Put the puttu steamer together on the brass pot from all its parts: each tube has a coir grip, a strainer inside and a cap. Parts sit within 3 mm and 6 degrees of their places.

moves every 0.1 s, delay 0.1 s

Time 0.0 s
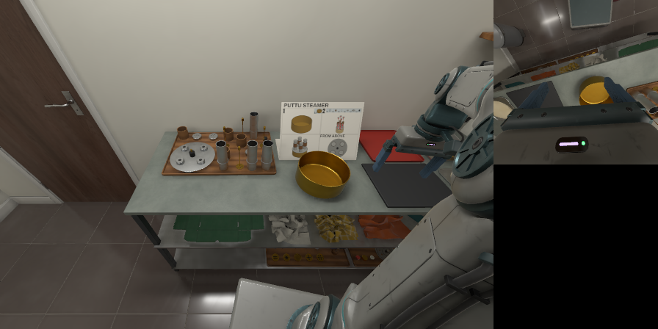C544 R605598342500600500402500519110e554523271 E511544

hold
B500500502
B500500506
B500500513
B499500521
B499500529
R499500500 B498500535
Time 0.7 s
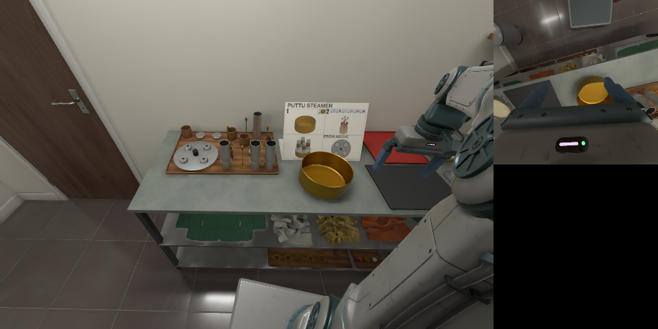C544 R605598342500600500402500519110e554523271 E511544

B498500541
B498500546
B499500553
B498500558
B498500564
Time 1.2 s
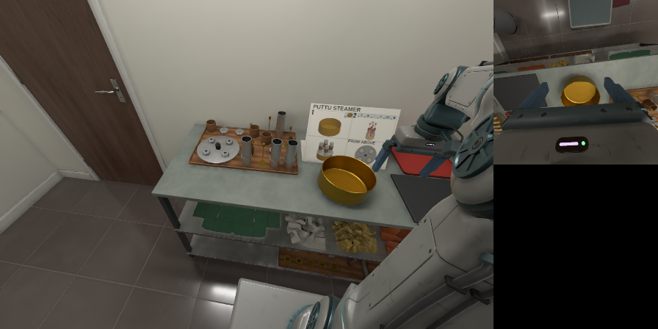C544 R605598342500600500402500519110e554523271 E511544

R499499500 B497500568
B497500573
B497500577
B497500582
B497500585
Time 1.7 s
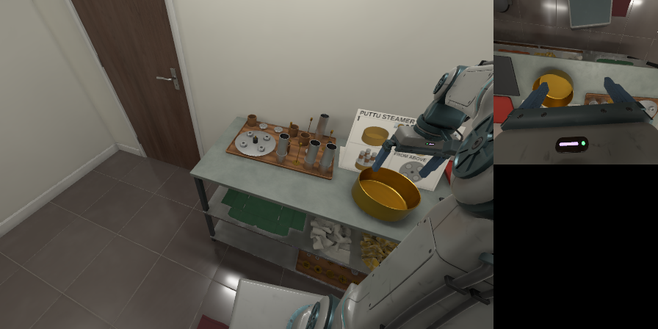C544 R605598342500600500402500519110e553523272 E511544

B497500588
R500500500 B497500590
B497500592
B496500594
B496500594
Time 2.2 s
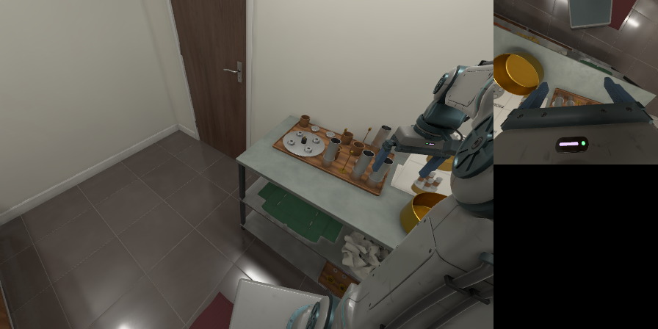C544 R605598342500600500402500519110e554523271 E511544

B496500595
B497500594
B497500594
B497500592
B496500590
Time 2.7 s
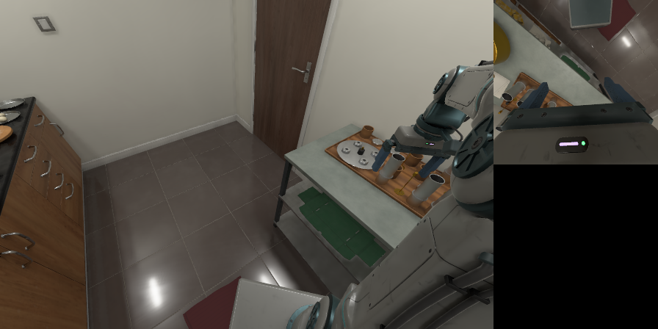C544 R605598342500600500402500519110e554523271 E511544

B496500588
B496500585
B497500582
B497500578
B497500574
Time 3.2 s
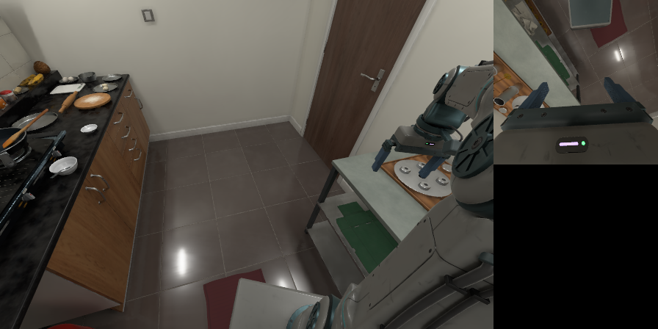C544 R605598342500600500402500519110e554523271 E511544

B497500568
B498500563
B498500557
B498500552
B498500546
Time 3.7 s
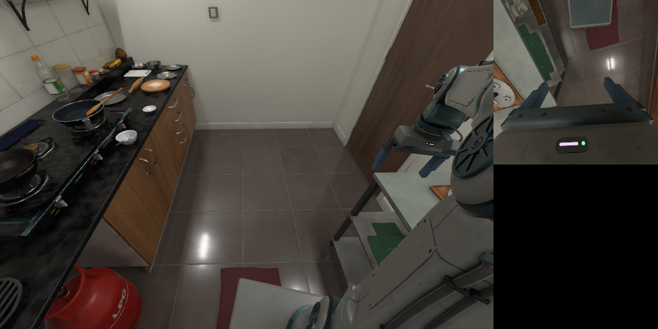C544 R605598342500600500402500519110e554523271 E511544

R501500499 B498500540
B499500533
B499500526
B499500519
B499500512
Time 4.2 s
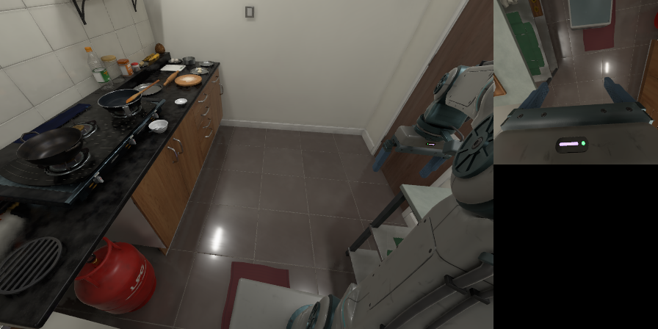C544 R605598342500600500402500519110e554523271 E511544

R501500499
B501500498
B503500491
B507500483
B510500474
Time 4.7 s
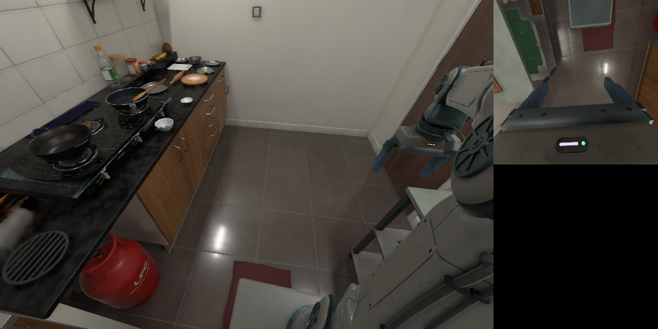C544 R605598342500600500402500519110e555523272 E511544

B512500466
B515499459
B518499452
R501500500 B520499447
B522499441
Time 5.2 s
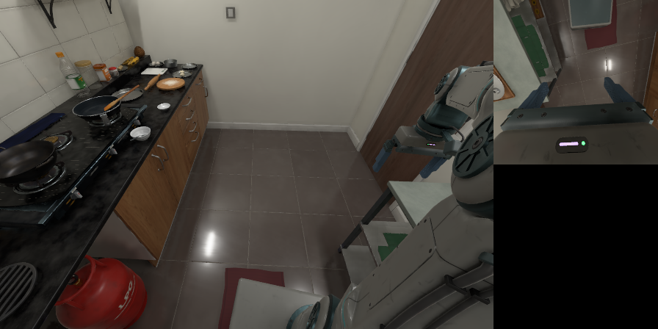C544 R605598342500600500402500519110e555523272 E511544

B524498435
B527498429
B529498424
B531498421
B532497416
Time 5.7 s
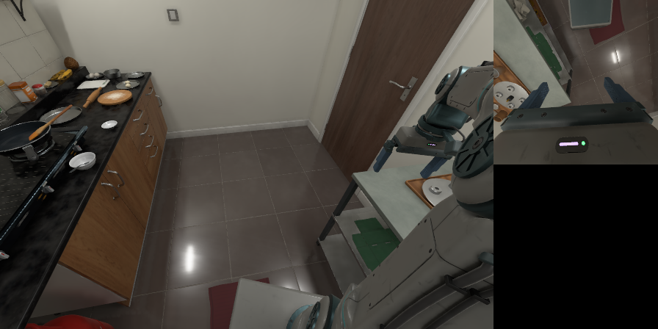C544 R606598342500600500402500519110e555523271 E511544

R501500500 B533497413
B534497411
B534497410
B535496408
B535496407
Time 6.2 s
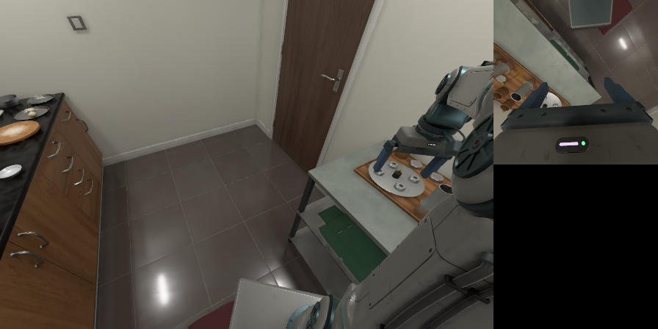C544 R606598342500600500402500519110e556523272 E511544

B536496409
B535497411
R500500499 B535497412
B534497412
B533497413
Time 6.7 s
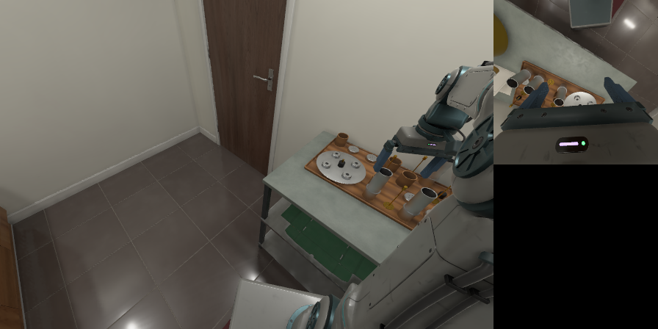C544 R606598342500600500402500519110e555523271 E511544

B532497417
B531497421
B529497426
B527497431
B525498436
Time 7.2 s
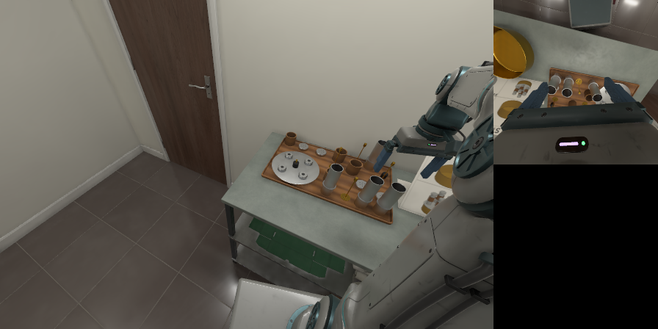C544 R606598342500600500402500519110e555523271 E511544

B523498442
R499500501 B521498447
B519498452
B516498459
B513498466
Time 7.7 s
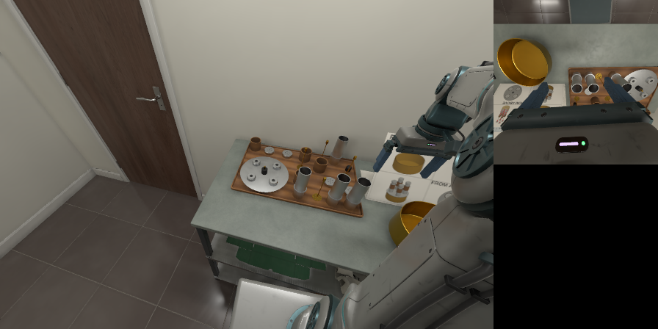C544 R606598342500600500402500519110e554523271 E511544

B510499473
B507499480
B504499487
R499500500
hold
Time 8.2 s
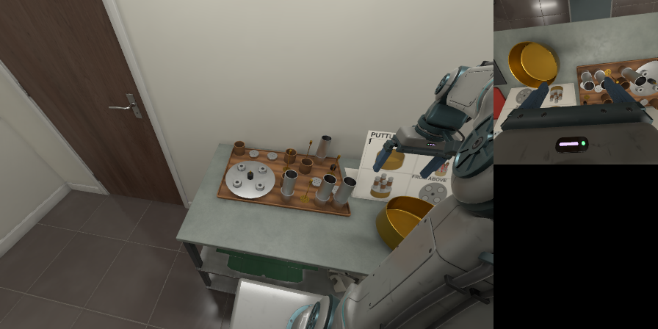C544 R606598342500600500402500519110e554523271 E511544

hold
hold
B500500500
E490500
E465500
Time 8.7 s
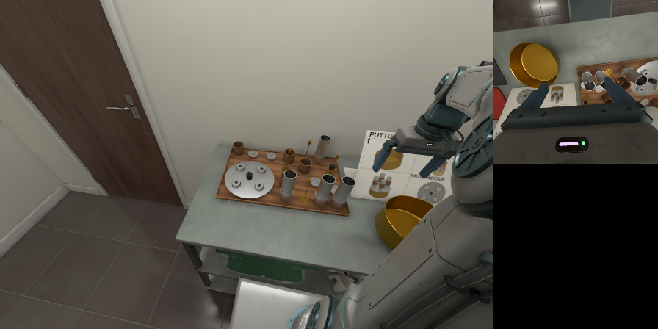C544 R605598342500600500402500519110e554523271 E511544

E431500
E402500
E388500
E396500
E423500
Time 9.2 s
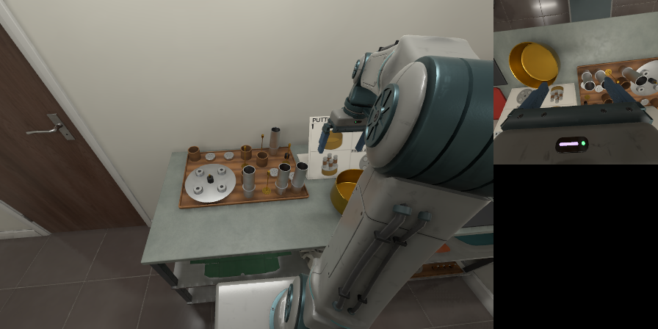C544 R564598370500600500401500487110e538523286 E492544

hold
hold
hold
hold
hold
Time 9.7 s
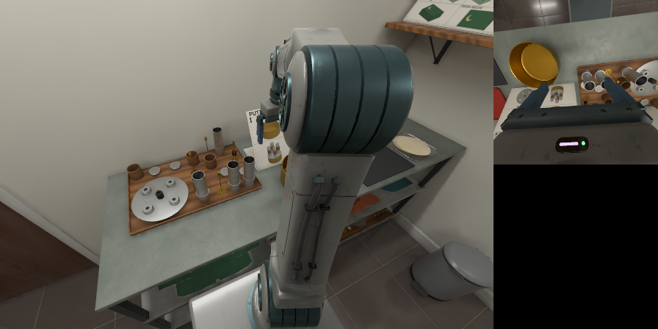C544 R525598382500600500408500461110e522523294 E477544

hold
R499500500
R494502500
R487505500
R474511499500501500500
R463515499
R453519499500502500500
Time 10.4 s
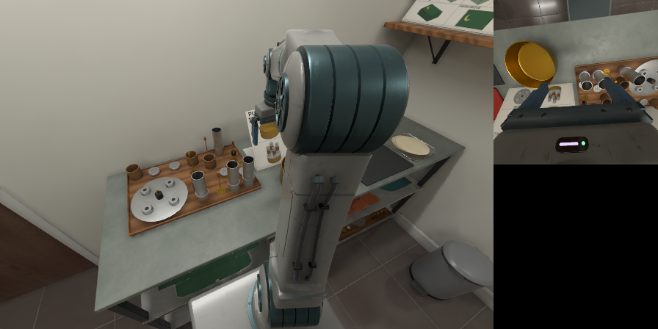C544 R519600382500600500408500461110e521523295 E477544

R448521499500502500491
R446522499
R446522499500501500481
R446522499500502500500
R446522499501502501489
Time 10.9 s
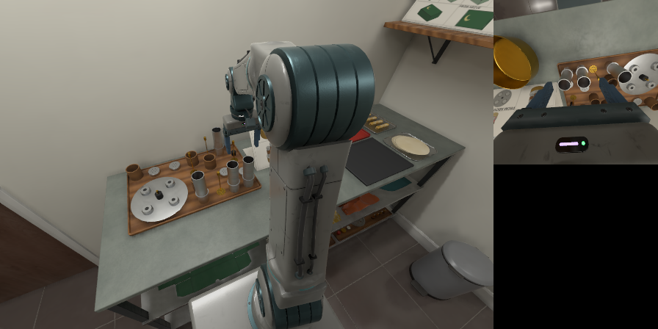C544 R494611381500600500407500464091e516525300 E477544

R446522499
R446522499500501501490
R446522500500502500500
R445522500500502500489
R446522499
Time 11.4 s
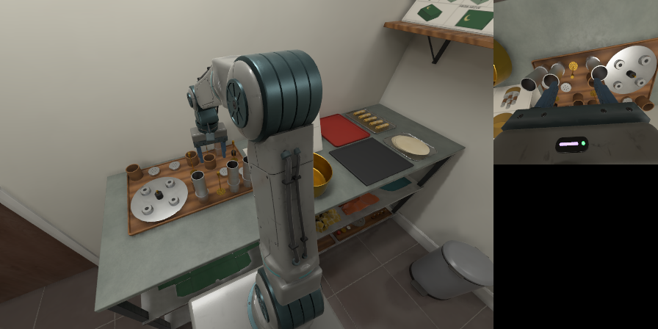C544 R467622380500600500406500467070e507529309 E477544

R446522499500501501493
R446522499501502501500
R446522499501502500500
R446523499501502500500
R447525499
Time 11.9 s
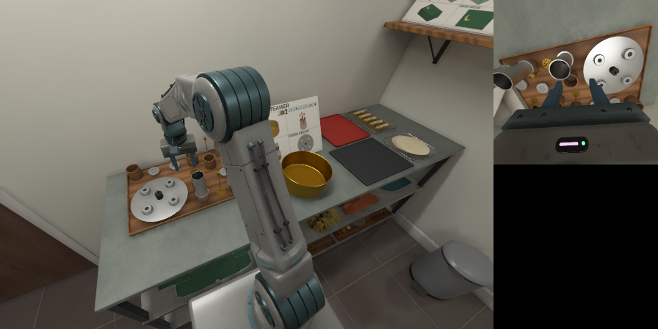C544 R437634380500600500405500470052e490539321 E477544

R448526499500502501500
R448526499
R450528500
R455529500500501500500
R468530500
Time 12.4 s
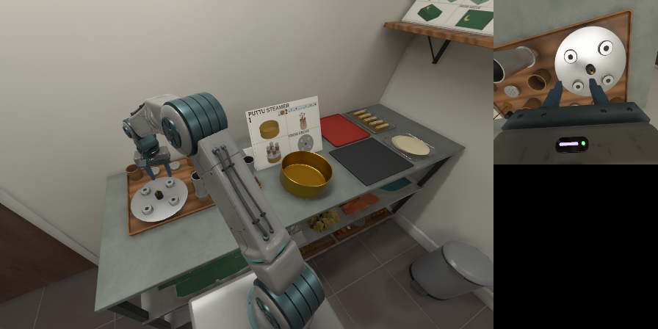C544 R411648379500600500404500472052e472555328 E477544

R480530499501501501500
R492523500
R498515500
R500507500
hold
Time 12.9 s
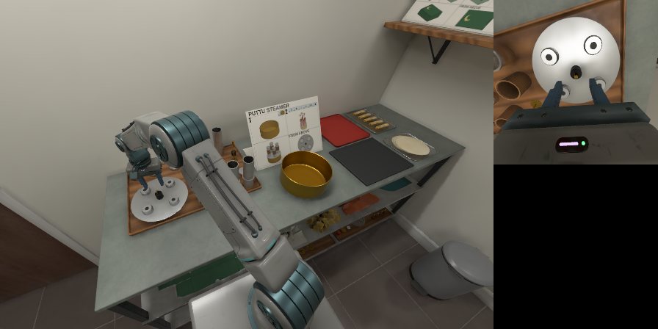C544 R404659379500600500404500473052e467561330 E477544

hold
hold
R500504500
R500510500
R500521499
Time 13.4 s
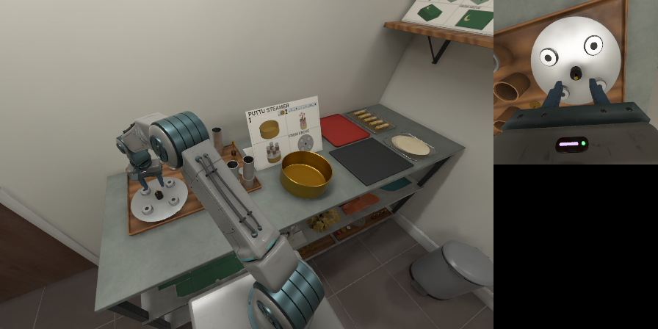C544 R404661379499600500404500473052e467561331 E477544

R500528499
R500532499
R500529500
R500522500
R500513501
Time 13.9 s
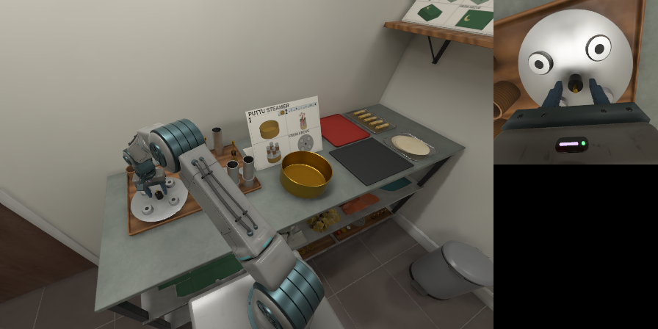C544 R404674379500600500404500473052e464567333 E477544

R500506501
hold
hold
R501499500500500500460
R500499500500500500460
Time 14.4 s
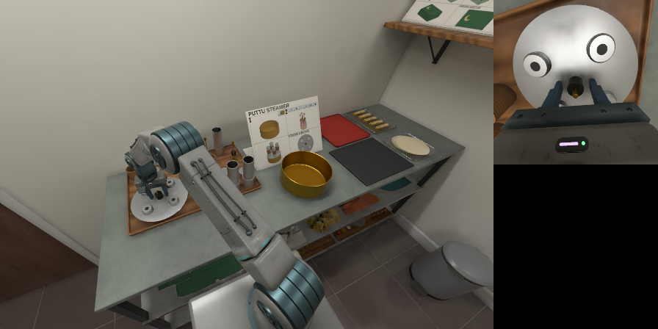C544 R404677379499600500404500473052e463569334 E477544

R500500500500500500460
hold
R500499500
R500494500
R500486500
R502470500
R503455501
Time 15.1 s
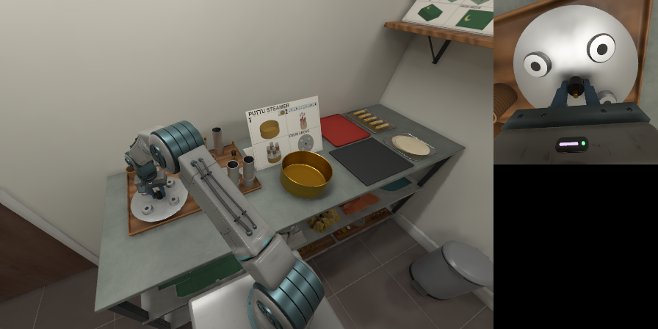C544 R404675379500600500404500473029e464568333 E477544

R508443502
R511440503
R514440503
R515442504
R519443505
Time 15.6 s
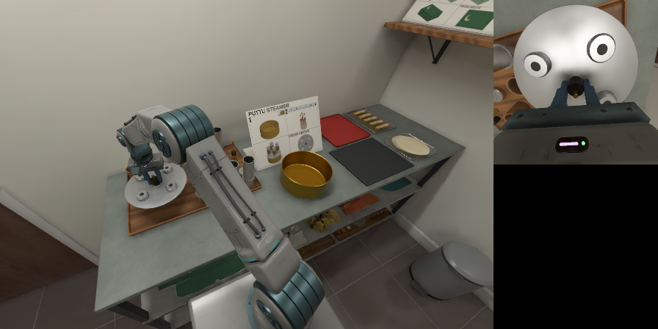C544 R408650380499600500404500473029e471556328 E477544

R524447507
R536459510
R547473513
R555485515
R556490515
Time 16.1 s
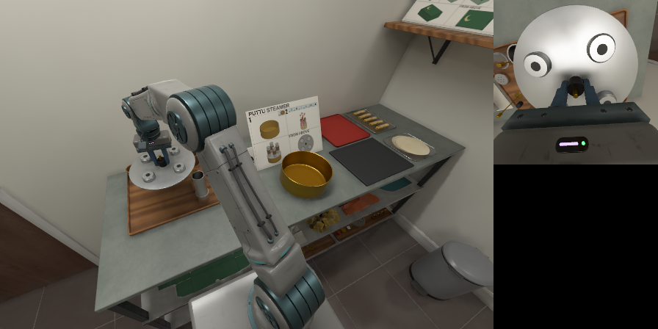C544 R422629384499600501404499473029e483544324 E477544

R556493515
R556493515
R557493515
R556493515
R556493515
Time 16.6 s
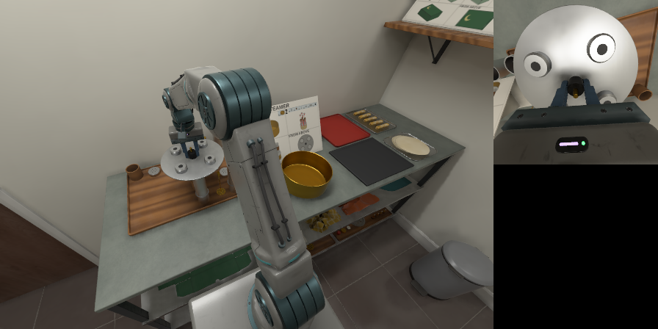C544 R453626392499600501404499473029e499536322 E477544

R556492515
R556493515
R556493515
R556493515e522498504
R556493515
